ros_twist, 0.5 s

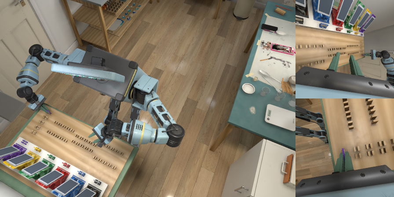R 369 -389 45, 0 41 -91, 100 1 1, 4. L 442 110 247, 33 -64 -69, -29 -77 57, 30. Base. Camera 689 594 1417, -46 -24 -86, -44 90 -1

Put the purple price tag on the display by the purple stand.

right_twist: {linear: {x: 0.072, y: 0.005, z: 0.150}, angular: {x: 0.02, y: -0.09, z: 0.00}}
right_gripper: {position: 0.000}
left_twist: {linear: {x: 0.000, y: 0.000, z: 0.000}, angular: {x: 0.00, y: 0.00, z: 0.00}}
left_gripper: {position: 0.030}
cmd_vel: {linear: {x: 0.000, y: 0.000}, angular: {z: 0.000}}
